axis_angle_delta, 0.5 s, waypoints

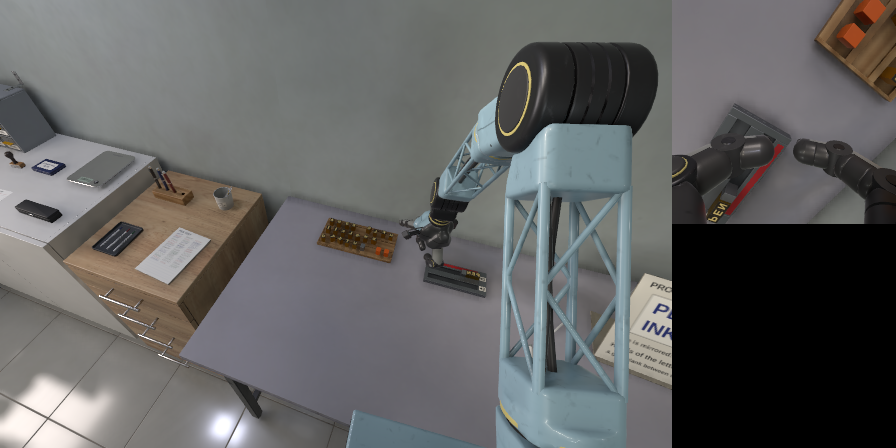R 717 114 828, 11 4 -99, 87 47 11, 15, tips 0 -21 158, 30 124 157, 0 18 160, -30 124 157. Camera 18 224 1645, 67 17 -72, 25 -97 0

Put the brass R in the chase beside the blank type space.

position: 3.4 11.5 -0.3; rotation: 0.03 -0.02 1.00 23.8; thumb: 0.0 0.0 0.0; index: 0.0 0.0 0.0; middle: 0.0 0.0 0.0; ring: 0.0 0.0 0.0
